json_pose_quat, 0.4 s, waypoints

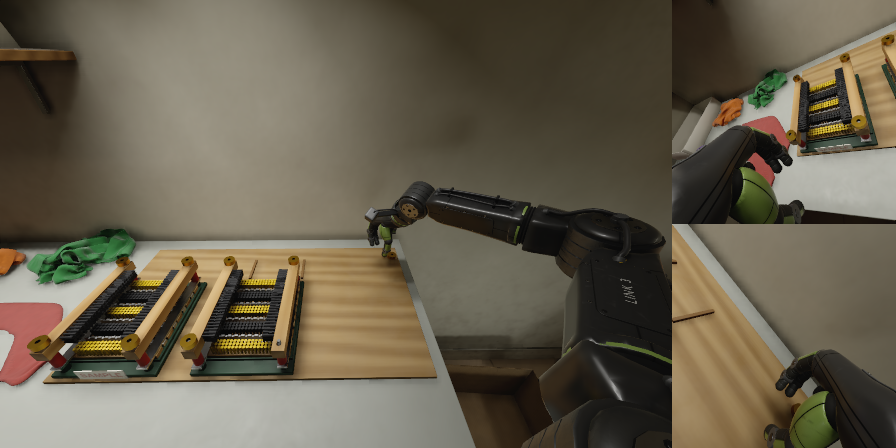R 548 -446 130, -1 1 -100, 99 -15 -1, 40, tips 15 19 124, 24 74 125, 6 74 125, -10 40 66, -21 39 59. L 468 297 260, 1 0 -100, -100 0 -1, 40, tips 15 -19 124, 24 -74 125, 6 -74 125, -10 -40 66, -21 -40 59. Base. Camera 100 -45 585, 73 -42 -54, -50 -87 0
{"right": {"position": [0.548, -0.446, 0.130], "rotation": [0.006, -0.758, -0.653, 0.001], "gripper": 0.040, "thumb": [0.015, 0.019, 0.124], "index": [0.024, 0.074, 0.125], "middle": [0.006, 0.074, 0.125], "ring": [-0.010, 0.040, 0.066], "little": [-0.021, 0.039, 0.059]}, "left": {"position": [0.468, 0.297, 0.260], "rotation": [0.001, -0.706, 0.708, -0.004], "gripper": 0.040, "thumb": [0.015, -0.019, 0.124], "index": [0.024, -0.074, 0.125], "middle": [0.006, -0.074, 0.125], "ring": [-0.010, -0.040, 0.066], "little": [-0.021, -0.040, 0.059]}, "base": [0.000, 0.000, 0.000]}

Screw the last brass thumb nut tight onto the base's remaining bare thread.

{"right": {"position": [0.600, -0.548, 0.040], "rotation": [0.006, -0.787, -0.617, 0.001]}}
